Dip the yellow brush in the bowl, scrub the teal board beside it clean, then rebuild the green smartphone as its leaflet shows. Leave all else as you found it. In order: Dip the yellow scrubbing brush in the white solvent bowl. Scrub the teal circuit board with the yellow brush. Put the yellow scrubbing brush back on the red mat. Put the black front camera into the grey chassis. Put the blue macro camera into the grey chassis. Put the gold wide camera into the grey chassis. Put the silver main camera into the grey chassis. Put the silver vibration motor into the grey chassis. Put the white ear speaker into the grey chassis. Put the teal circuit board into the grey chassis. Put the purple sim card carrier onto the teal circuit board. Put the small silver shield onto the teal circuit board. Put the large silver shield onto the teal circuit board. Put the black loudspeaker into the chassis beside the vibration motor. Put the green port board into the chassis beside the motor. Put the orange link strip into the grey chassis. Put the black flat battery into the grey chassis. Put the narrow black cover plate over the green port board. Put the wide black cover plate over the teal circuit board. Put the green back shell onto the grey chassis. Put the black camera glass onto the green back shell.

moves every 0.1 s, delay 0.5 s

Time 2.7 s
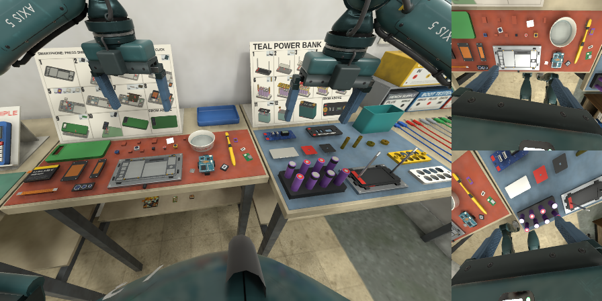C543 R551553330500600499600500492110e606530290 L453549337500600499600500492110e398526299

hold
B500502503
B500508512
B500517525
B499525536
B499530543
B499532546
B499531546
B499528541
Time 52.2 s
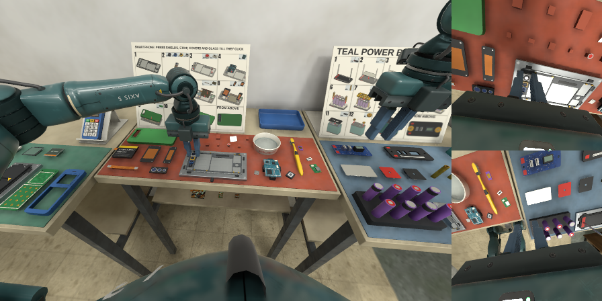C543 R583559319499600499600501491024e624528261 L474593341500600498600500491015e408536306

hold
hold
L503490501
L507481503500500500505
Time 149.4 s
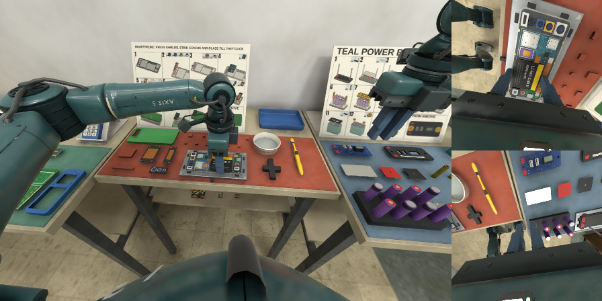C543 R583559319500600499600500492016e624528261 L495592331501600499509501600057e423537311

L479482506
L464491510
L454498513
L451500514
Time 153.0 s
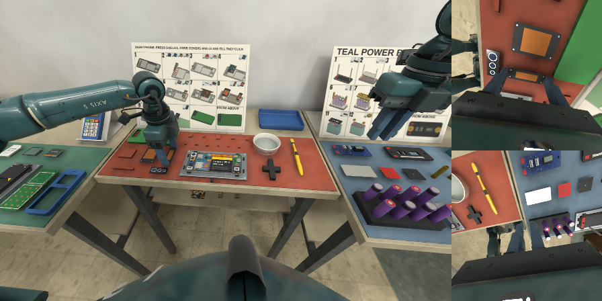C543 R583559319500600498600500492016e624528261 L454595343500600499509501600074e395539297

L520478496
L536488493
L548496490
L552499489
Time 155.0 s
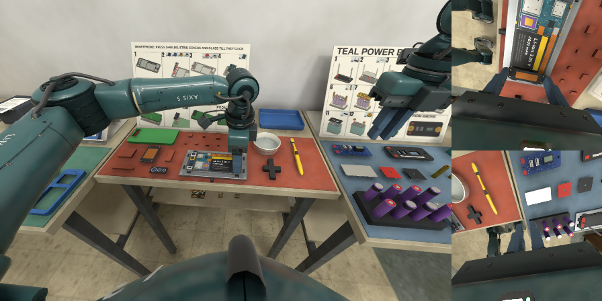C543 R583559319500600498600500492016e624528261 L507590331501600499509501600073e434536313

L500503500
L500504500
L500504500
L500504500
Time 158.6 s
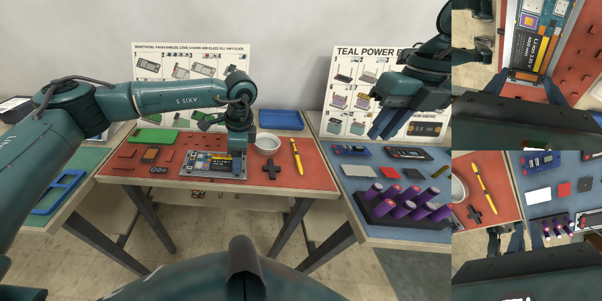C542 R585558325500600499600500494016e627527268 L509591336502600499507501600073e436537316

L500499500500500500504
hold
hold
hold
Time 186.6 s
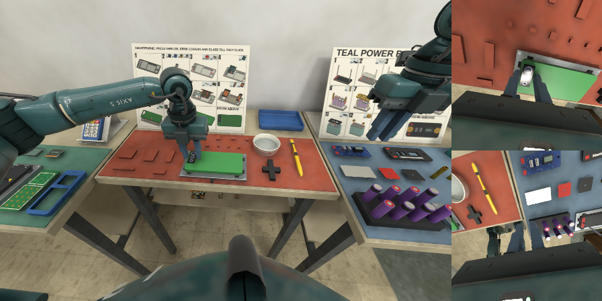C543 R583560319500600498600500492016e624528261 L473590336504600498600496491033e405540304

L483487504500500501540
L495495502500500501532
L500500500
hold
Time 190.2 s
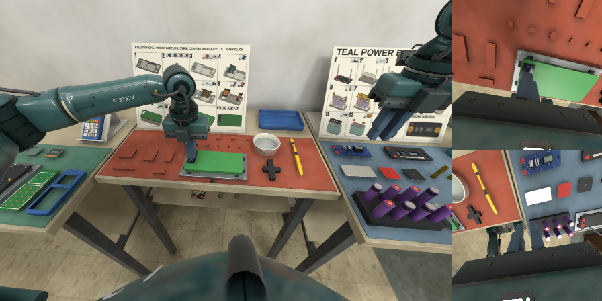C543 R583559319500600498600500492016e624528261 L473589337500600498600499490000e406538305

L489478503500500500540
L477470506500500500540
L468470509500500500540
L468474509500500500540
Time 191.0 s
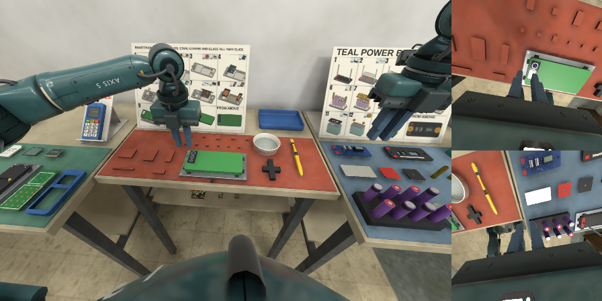C542 R585559325500600498600500494016e627528268 L467577342501600498600499492027e404533304

L500500500500500500540
L501500500500500500538
hold
hold
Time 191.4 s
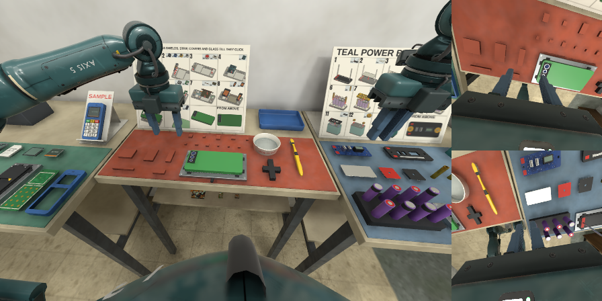C543 R583559319500600498600500492016e624528261 L459572341500600499600499490063e398532300

hold
hold
hold
hold
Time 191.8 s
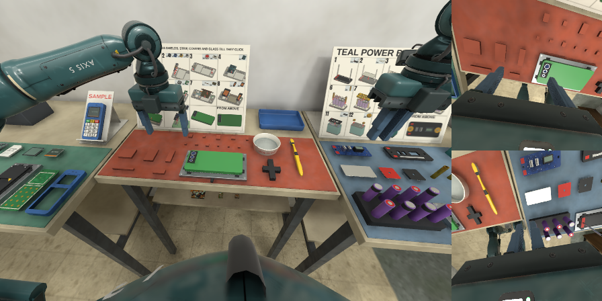C542 R585559325500600498600500494016e627528267 L460571344501600498600499492099e401531302

hold
hold
hold
hold
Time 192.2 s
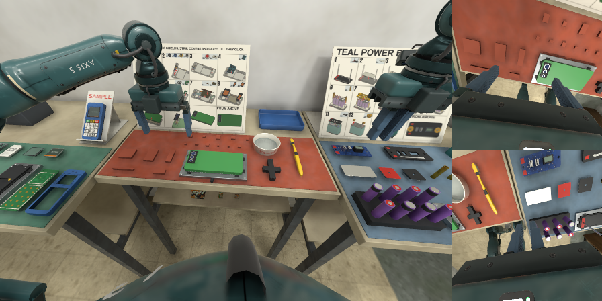C543 R583559319500600498600500492016e624528261 L459572341501600498600499490110e398532300

hold
hold
hold
hold
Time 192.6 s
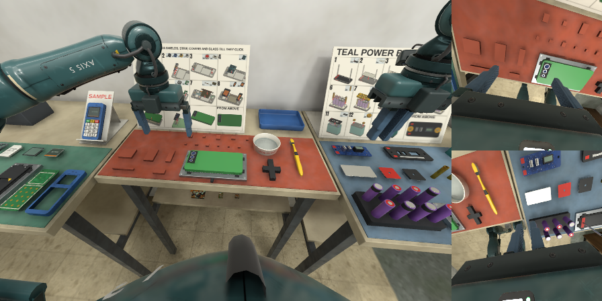C543 R583559319500600498600500492016e624528261 L459572341501600498600499490110e398532300

hold
hold
hold
hold
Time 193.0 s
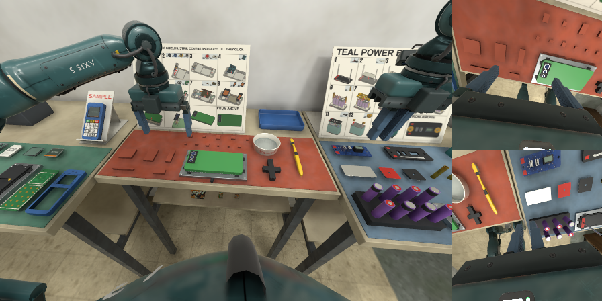C543 R583559319500600498600500492016e624528261 L459572341501600498600499490110e398532300

hold
hold
hold
hold
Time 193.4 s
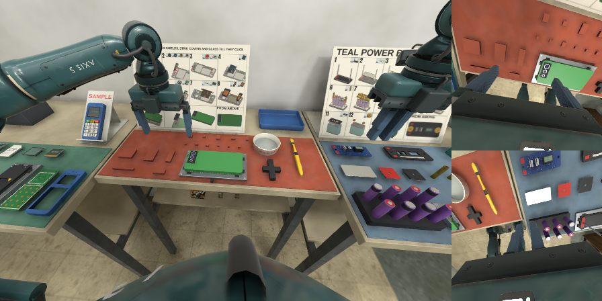C543 R583559319500600498600500492016e624528261 L459572341501600498600499490110e398532300

hold
hold
hold
hold
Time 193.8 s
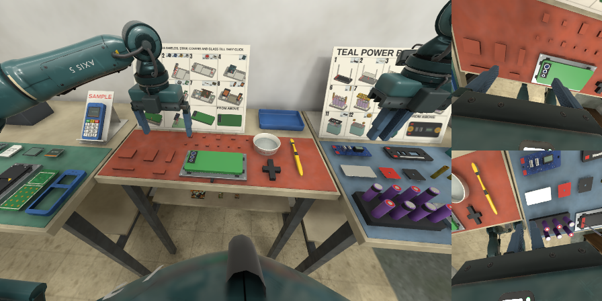C543 R583559319500600498600500492016e624528261 L459572341501600498600499490110e398532300

done
